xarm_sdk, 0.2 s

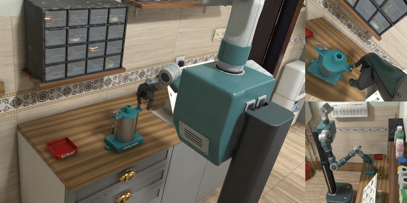R 524 -190 1041, 1 -2 -100, 100 1 1, 25, tips 15 19 124, 15 75 125, 6 43 75, -9 40 66, -21 39 60. Base. Camera -349 691 1721, 60 -65 -47, -66 -73 15
arm.set_servo_cartesian([523.6, -190.2, 1041.1, 179.4, 0.9, 90.3])
arm.set_gripper_position(222)
arm.move_thumb(15.2, 18.9, 124.4)
arm.move_index(15.4, 74.6, 125.2)
arm.move_middle(6.1, 43.4, 74.6)
arm.move_ring(-9.5, 40.2, 66.3)
arm.move_little(-21.0, 38.8, 59.7)
base.move(0.0, 0.0, 0.0)

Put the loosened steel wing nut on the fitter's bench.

arm.set_servo_cartesian([524.9, -170.6, 1040.9, 179.3, 1.0, 90.3])
arm.set_gripper_position(223)
arm.move_thumb(15.2, 19.0, 124.4)
arm.move_index(15.5, 75.0, 125.0)
arm.move_middle(6.3, 43.5, 75.1)
arm.move_ring(-9.5, 40.1, 66.2)
arm.move_little(-21.5, 38.8, 59.6)
base.move(0.2, -0.2, 0.0)
